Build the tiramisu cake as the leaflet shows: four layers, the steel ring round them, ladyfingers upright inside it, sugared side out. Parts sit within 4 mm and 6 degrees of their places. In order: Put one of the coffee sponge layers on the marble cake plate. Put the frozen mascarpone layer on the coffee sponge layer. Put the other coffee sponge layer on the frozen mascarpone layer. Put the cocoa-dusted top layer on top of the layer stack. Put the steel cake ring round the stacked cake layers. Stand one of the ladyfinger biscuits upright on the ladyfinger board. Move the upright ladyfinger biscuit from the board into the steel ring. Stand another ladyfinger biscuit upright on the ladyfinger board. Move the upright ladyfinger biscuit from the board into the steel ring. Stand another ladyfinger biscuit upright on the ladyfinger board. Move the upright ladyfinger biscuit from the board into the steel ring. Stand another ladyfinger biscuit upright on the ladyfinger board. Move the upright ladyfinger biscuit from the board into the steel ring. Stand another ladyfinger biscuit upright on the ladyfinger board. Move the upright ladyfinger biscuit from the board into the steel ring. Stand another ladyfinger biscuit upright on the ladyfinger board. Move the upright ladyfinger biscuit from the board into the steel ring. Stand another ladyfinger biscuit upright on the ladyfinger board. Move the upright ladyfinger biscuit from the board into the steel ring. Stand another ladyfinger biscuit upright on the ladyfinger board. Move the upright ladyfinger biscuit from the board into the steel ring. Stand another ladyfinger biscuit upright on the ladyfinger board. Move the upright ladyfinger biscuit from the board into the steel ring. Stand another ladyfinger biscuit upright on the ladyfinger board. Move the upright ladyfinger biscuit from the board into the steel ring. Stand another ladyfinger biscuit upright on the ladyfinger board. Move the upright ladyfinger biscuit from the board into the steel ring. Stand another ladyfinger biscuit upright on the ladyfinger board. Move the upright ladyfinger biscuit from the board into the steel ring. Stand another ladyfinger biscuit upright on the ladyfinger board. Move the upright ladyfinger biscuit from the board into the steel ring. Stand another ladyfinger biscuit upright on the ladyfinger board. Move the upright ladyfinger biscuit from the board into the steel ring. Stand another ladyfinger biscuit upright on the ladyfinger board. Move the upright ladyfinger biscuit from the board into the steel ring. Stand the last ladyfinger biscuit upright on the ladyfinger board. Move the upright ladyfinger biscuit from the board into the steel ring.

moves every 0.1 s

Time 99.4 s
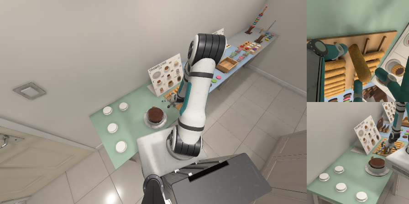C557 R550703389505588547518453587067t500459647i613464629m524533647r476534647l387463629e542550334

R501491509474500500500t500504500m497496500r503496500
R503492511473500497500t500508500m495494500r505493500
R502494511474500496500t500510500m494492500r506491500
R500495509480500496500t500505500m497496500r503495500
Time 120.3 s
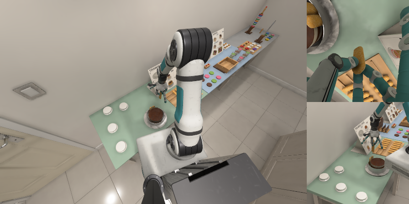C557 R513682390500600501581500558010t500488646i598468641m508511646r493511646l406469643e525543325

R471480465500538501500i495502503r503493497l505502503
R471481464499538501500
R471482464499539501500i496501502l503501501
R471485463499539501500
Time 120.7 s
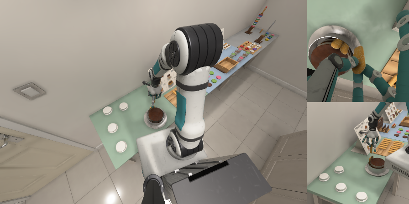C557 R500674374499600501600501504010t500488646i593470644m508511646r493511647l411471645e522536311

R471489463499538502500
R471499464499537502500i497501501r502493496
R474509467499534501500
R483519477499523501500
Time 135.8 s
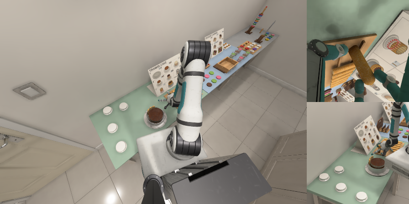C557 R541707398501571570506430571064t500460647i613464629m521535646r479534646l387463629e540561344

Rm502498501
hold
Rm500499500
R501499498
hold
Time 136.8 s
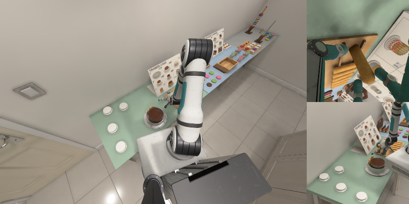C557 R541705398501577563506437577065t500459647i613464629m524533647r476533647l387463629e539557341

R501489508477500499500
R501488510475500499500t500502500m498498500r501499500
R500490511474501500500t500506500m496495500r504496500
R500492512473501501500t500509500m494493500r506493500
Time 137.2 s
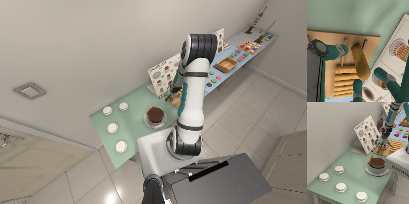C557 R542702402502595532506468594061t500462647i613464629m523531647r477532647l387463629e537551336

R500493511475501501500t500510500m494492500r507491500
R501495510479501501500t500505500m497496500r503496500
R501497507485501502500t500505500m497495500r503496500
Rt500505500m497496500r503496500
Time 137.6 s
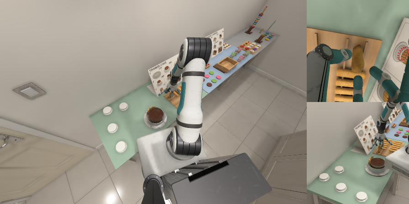C557 R541700405500600502508498600044t500471647i613464629m518524647r483525647l387463629e537557341

Rt500505500m497496500r503496500
Rt500505500m497495500r503495500
Rt500505500m497495500r503495500
Rt500505500m497495500r503495500
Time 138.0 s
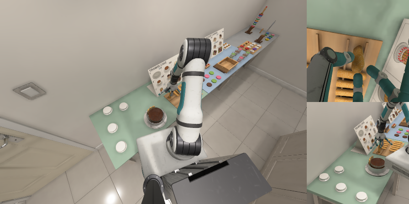C557 R541700405500600500508500600031t500477647i613464629m514519647r486519647l387463629e537557342

Rt500505500m496495500r503495500
Rt500505500m496495500r503495500
Rt500505500m496495500r504495500
Rt500505500m496495499r504495499
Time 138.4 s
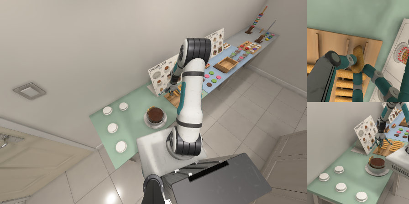C557 R541700405500600501508499600017t500484647i613464629m510513647r490514647l387463629e537557342

Rt500505500m496495499r504495499
Rt500505500m496495500r504495500
Rt500502499m499498499r501498499
Rt500506496i498501502m497496496r503496496l501501501
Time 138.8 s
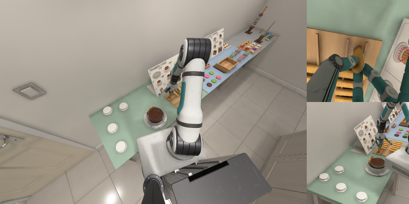C557 R541700405500600501508499600011t500486648i613464629m507510648r492511648l387463629e537557342

Rt500509494i495501505m496494495r504494495l505502504
Rt500510494i494502505m496493495r504494495l506502506
R500495498500501500500t500509495i494502505l506502505
R499488496500503500500i494502505l506502505
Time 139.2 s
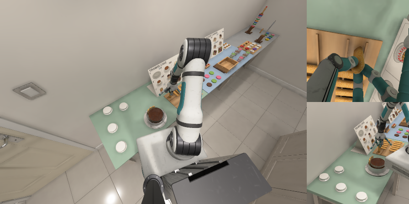C557 R541699405500600500508500600009t500487647i607465634m507510646r493511646l393465634e537557341

R495481488500508500500i494502505l506502505
R488476474500518500500i494502504l506502504
R483473463500527500500i494502504r503494497l506502504
R481473458500531501500i494502504
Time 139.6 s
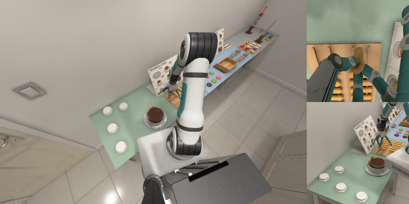C557 R537690395500600501533499594009t500487647i600468640m507510646r493511646l401468640e535547331

R479474457500531501500i493502504l505502503
R478475457499532501500
R475475458499532501500
R471475460499531501500i497501501l503501502
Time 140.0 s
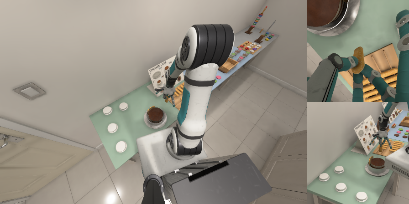C557 R528680379500600501569499573010t500487647i593470643m507510646r493511646l405469643e531536313

R467474463499529501500
R463473467499528501500i497501501r503493496l502500501
R460473470499528502500
R456473473499527502500
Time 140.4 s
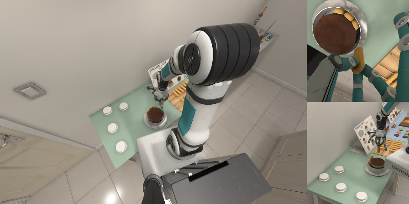C557 R511668363499600501595500531009t500487647i590471645m507510646r492511646l408470644e528530295

R453478477498525502500
R451490478498524501500
R456509481498522501500
R466532486499517501500
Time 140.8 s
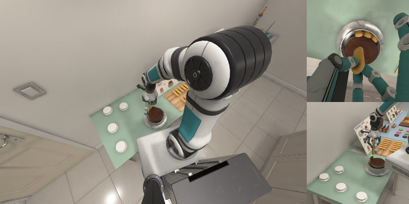C557 R490664353499600501600501495009t500487647i590471645m507510646r492510646l408470644e526529290

R479544492499511501500
R490540497
R498527499500501501500
R501512499
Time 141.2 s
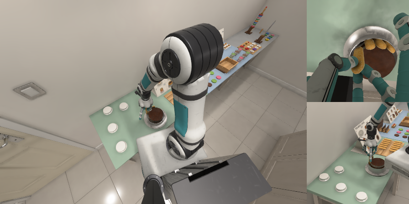C557 R485680351499600500599501485009t500487647i590471645m507510646r492510646l408470644e517533302

R501502499
Rm498493496r503494497l501500500
hold
R502500501501501501500
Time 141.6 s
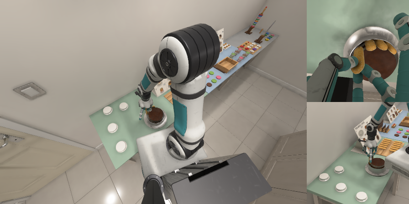C557 R484681351498600500599502485010t500487647i590471645m507510646r493511646l409470644e516534303

R504503502501502502500r502493497l502501501
R505506502
R505508501
R503511500500500501500
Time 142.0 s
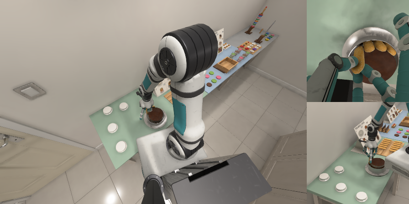C557 R485683352496600501599504484009t500487647i590471645m507510646r492510646l410471645e516534305

R503514500
R502515500501500501500
R502515500501500502500
R502515500501500503500
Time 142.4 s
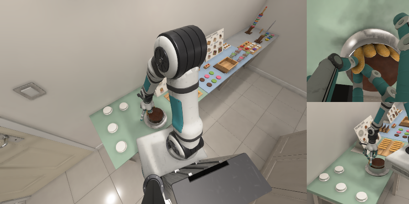C557 R486690352495600501598506484009t500487647i590471645m507510646r492510646l410471645e513537310

R502516500
R501515500500500500500
R501511500500500499500
R501508500500500499500
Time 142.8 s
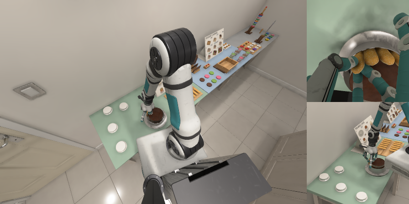C557 R486696352494600502598506483009t500487647i590471645m507510646r492510646l410471645e511541316

R501505499500500499500
R501503499t500505497m499496498r501496498
Rt500501500m500499500r500499500
Rt500499500m500501500r500501500
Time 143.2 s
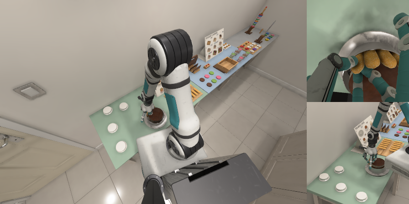C557 R486698352495600502598505483010t500486647i590471645m507510646r492510646l410471645e509542317

Rm501501500r499501500
Rm501501500r499501500
Rt500499500m501501500r499501500
Rt500496500m503504500r497504500
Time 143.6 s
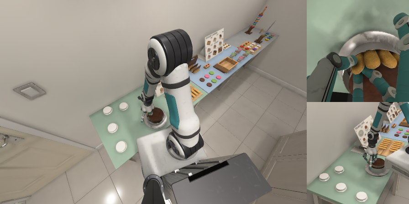C557 R486698352495600501598505483014t500484647i590471645m508512646r492512647l410471645e509542317

Rt500493499i511497494m504505500r496505500l489496494
Rt500495499i513496492l485495491
Rt500498500i516495490r498502500
Ri514495490l489497492
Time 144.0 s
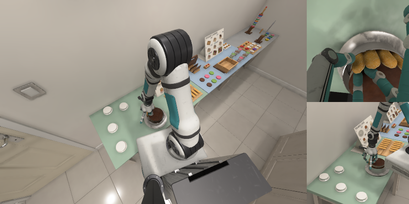C557 R486698352495600501598505483025t500479646i604466636m512516646r488516646l397466637e509542317

Rl490497492
Ri506498495
Rl496499496
hold
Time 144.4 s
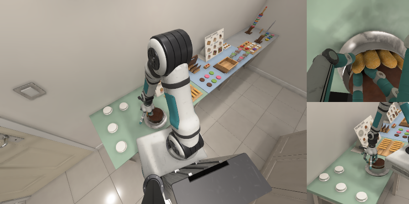C557 R486698352495600501598505483025t500479647i613463629m512516646r488516646l389464631e509542317

Rl498499498
hold
R502499500
hold
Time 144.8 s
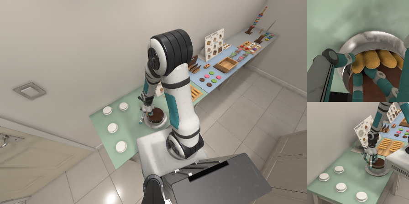C557 R486698352495600501598505483025t500479647i613463629m512516646r488516646l387463629e509542317

hold
hold
R502487499t500497500m502503500r498503500
R502476500t500494500m504506500r496506500
R504473504499496500500t500491500m506508500r494508500
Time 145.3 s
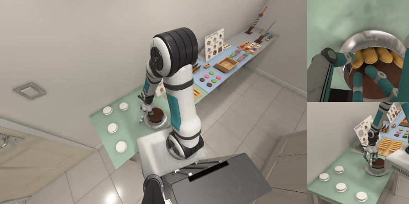C557 R486693352495600502598505483031t500477647i613463629m513519646r487519646l387463629e512539313

R506477510498490500500t500489500m507509500r493509500
R511487523497480498500t500490500m506508500r494508500
R515498534496470497500t500494500
R519507539495464497500
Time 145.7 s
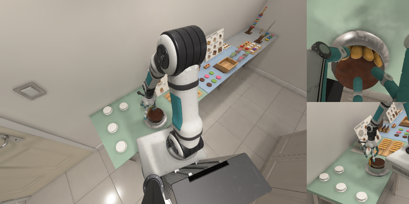C557 R490688362497600496599503512054t500465647i613463629m520528646r480528646l387463629e515539315

R521510539494463497500
R523511537494464497500
R526511535494464498500
R530510533493465499500
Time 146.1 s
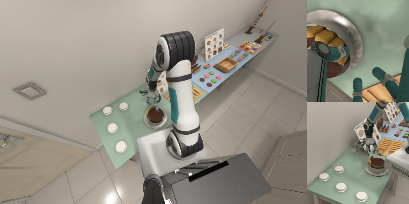C557 R500692377506599487578504562056t500464647i613463629m521529646r479529646l387463629e516548329

R533510533492466500500
R535510532492467500500
R536510530491468501500
R537509529490469501500
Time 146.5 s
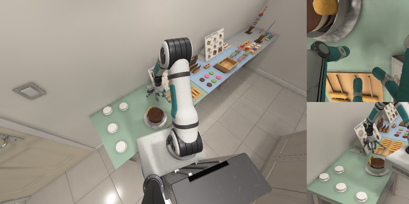C557 R515697391513597478538515591056t500464647i613463629m521529646r479529646l387463629e520558341

R539508530490469501500
R540508530489470502500
R540509529488471503500
R540509529487472503500
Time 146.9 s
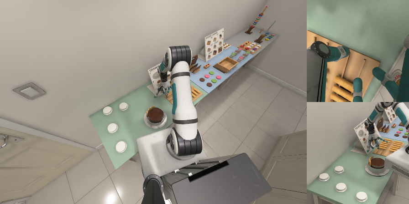C557 R532701404521593470494532594056t500464647i613463629m521529646r479529646l387463629e526570351

R540508529487473503500
R539508529487474504500
R537508528487476504500
R530507522489481503500
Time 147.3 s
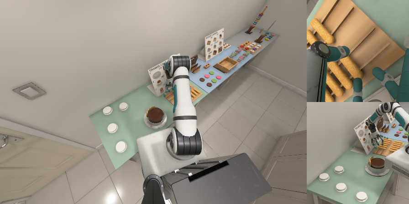C557 R550705417529587461458549577056t500464647i613463629m521529646r479529646l387463629e532588360

R521504515492487502500
R510501507
R503500501
hold
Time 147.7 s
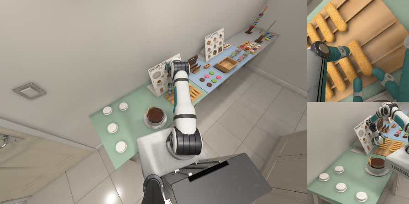C557 R555706421532585458448553567056t500464647i613463629m521529646r479529646l387463629e534596362

hold
R500499500500499500500
hold
R500502498
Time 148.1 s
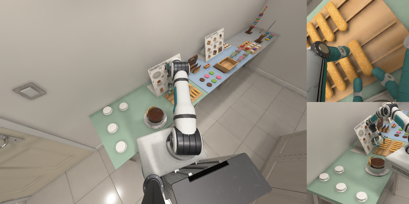C557 R555706421532585458448553567056t500464647i613463629m521529646r479529646l387463629e534596362

R500508496
R501512495500501499500
R502511496
R502508497
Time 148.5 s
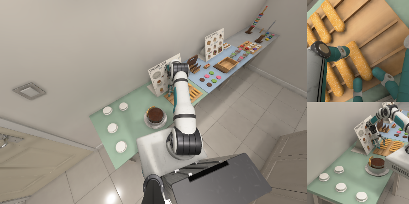C557 R556710419533584457449554567056t500464647i613463629m521529646r479529646l387463629e534599363

R501505498
R501503499t500503500m498498500r502498500
R500502500t500503499m499499500r501499500l501501501
R499501500t500506498i497501503m497497499r502497499l504502504
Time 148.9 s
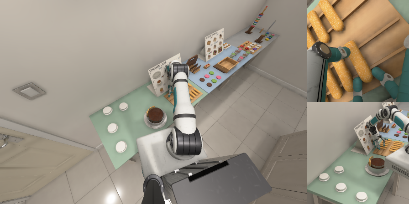C557 R556712420533585458449553567052t500466647i613463629m520528646r480527646l387463629e534600363

R499501499t500506498i494502505m497496499r503497499l506502506
R499501500t500504499i493502506m498497499r502498500l506502505
R499501500i494502505r502499500l506502505
Rt500502500i494502505m498498499r502499500l504501503
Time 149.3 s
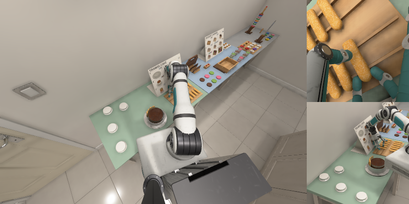C557 R555713420533585458449553567045t500471645i606466635m519525646r481524645l396466637e534601363

R500499499i494502504
R500495498i497501502m497498500r503499500l500499500
R500488498501500501500t500501500i498500501l499500499
R499484495506501503500t500501500i497501502m497498500
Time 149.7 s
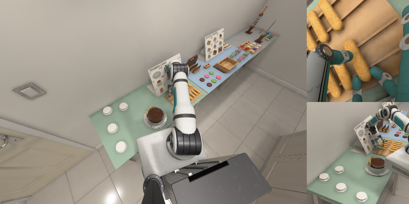C557 R555711420532585458449553568043t500473645i601467639m519524646r481523646l399467639e534598362

R497485490513503505500t500502500i496501502m497497499r503498499
R496487486519504507500l502501501
R495489483522507508500i497501502r504498499l504501503
R493490481525509509500t500501500i496501502m496498499l505501503
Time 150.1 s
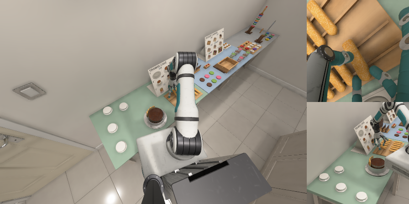C557 R553706415522595480450529582040t500475645i597468641m519522646r481522645l400468640e536576354

R492491480527511510500l503501502
R491492480528512511500i498501501l501500500
R490493480529513511500l501500500
R490494481529514510500
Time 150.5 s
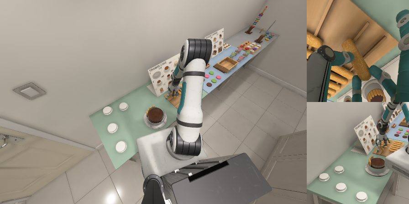C557 R549703409507598519465485592038t500476645i594470643m518522646r481522645l403468641e539556341

R490495482528514509500l503501501
R489497484527512509500l503501501
R488498485527511509500l502501501
R488499486526510508500
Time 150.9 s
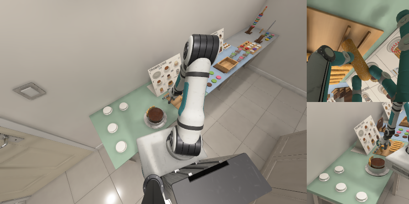C557 R544701403502583556487445583038t500476645i594470643m518522646r481522645l407469643e539552337

R490500487525509507500
R491502489524508506500
R493506492520506505500
R495508494514503503500
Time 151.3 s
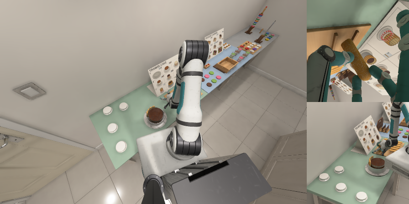C557 R540701399504563578501422563038t500476645i594470643m518521646r481522645l407470643e537562346

R497505497508501501500
hold
hold
hold
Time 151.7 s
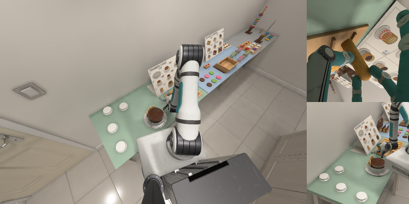C557 R539703398505555583503416555038t500476645i594470643m518521646r481522645l407470643e537567349

hold
hold
R500500500
hold
R500500499
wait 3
R501500500500500501500
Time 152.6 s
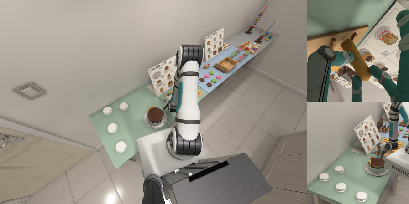C557 R539703398505555583503416555038t500476645i594470643m518521646r481522645l407470643e536567349

R501502501501500502500
R501504500
R500505500
R500504499
